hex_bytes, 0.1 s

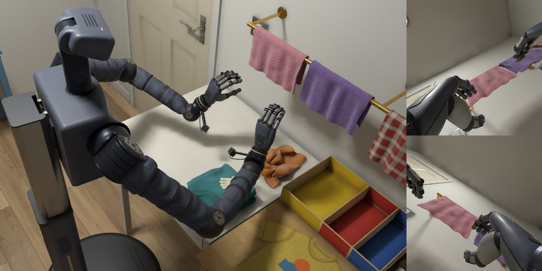R 311 981 1154, 62 -22 76, -27 -96 -6, 52, tips 15 14 124, 21 80 125, 4 81 125, -13 81 121, -28 83 109. L 190 992 1326, 93 -21 29, 12 95 29, 51, tips 15 -14 124, 21 -80 126, 4 -80 125, -12 -81 122, -28 -83 109. Base. Camera 2095, 4 69 72, 100 -6 0

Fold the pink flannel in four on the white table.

81181E8A47807F67F77618008008008008008008008008008008008008008008007C37DE88D86E7BE7F8778800800800800800800800800800800800800800800800800800800
